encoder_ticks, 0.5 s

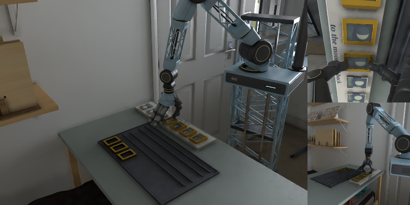R joints 32 42 -11 128 36 12 -61, 424 -329 38, 0 -1 -100, 97 -26 0, 49, tips 0 -38 159, 30 124 158, 0 35 161, -30 120 161. Torso joints 577. Base. Camera 1634 594 882, -68 -59 -43, -64 77 -3
2411,2530,1920,3504,2461,2188,1354,49,0,-38,159,30,124,158,0,35,161,-30,120,161,577,0,0,2048

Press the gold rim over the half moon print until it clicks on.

2435,2563,1947,3493,2468,2162,1345,50,0,-38,159,30,125,158,0,36,161,-30,125,157,576,0,0,2048
